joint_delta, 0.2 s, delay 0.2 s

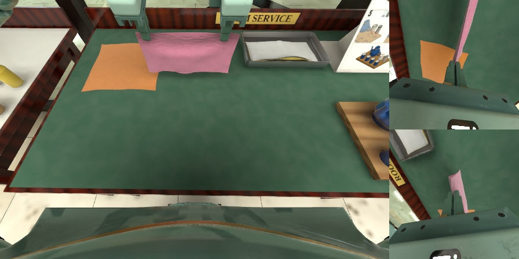R joints 133 21 -106 95 -108 94 -46, 565 -75 1003, 28 -1 -96, -96 3 -28, 2. L joints 106 28 -70 99 127 -132 24, 569 121 1003, 28 1 -96, -96 3 -28, 2. Torso joints 208. Base. Head 0 63. Camera 189 0 1220, 45 0 -89, 0 -100 0

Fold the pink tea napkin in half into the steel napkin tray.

R493528484477481471458501 L475439525431423505471501 T502 B500500500 E500500
